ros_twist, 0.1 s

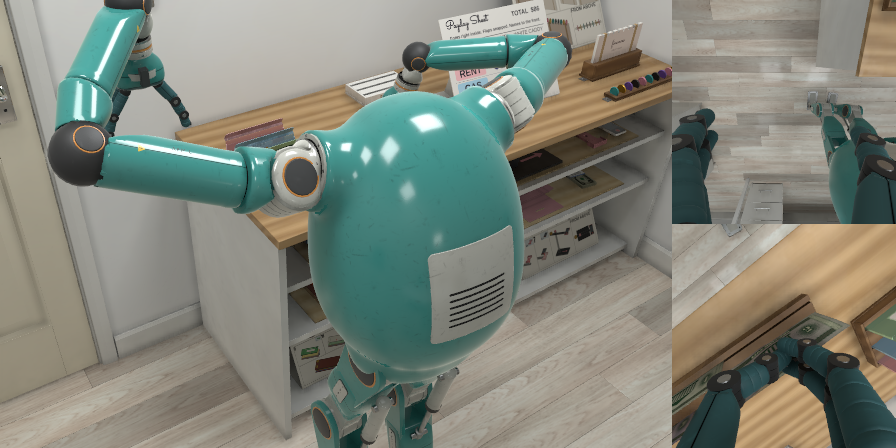R 421 -240 126, 17 21 -96, 47 84 27, 0, tips 0 -1 143, 12 2 144, -12 3 146. L 283 388 393, 0 1 -100, 1 -100 -1, 126, tips 0 75 145, 12 -74 147, -12 -74 147. Base. Camera -891 679 1059, 69 -41 -60, -50 -87 2

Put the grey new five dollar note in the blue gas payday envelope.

right_twist: {linear: {x: 0.052, y: 0.082, z: 0.197}, angular: {x: 0.01, y: -0.13, z: 0.04}}
right_gripper: {position: 0.000}
right_thumb: {thumb_x: 0.000, thumb_y: 0.000, thumb_z: 0.000}
right_index: {index_x: 0.000, index_y: 0.000, index_z: 0.000}
right_middle: {middle_x: 0.000, middle_y: 0.000, middle_z: 0.000}
left_twist: {linear: {x: 0.000, y: 0.000, z: 0.000}, angular: {x: 0.00, y: 0.00, z: 0.00}}
left_gripper: {position: 0.126}
left_thumb: {thumb_x: 0.000, thumb_y: 0.000, thumb_z: 0.000}
left_index: {index_x: 0.000, index_y: 0.000, index_z: 0.000}
left_middle: {middle_x: 0.000, middle_y: 0.000, middle_z: 0.000}
cmd_vel: {linear: {x: 0.000, y: 0.000}, angular: {z: 0.00}}
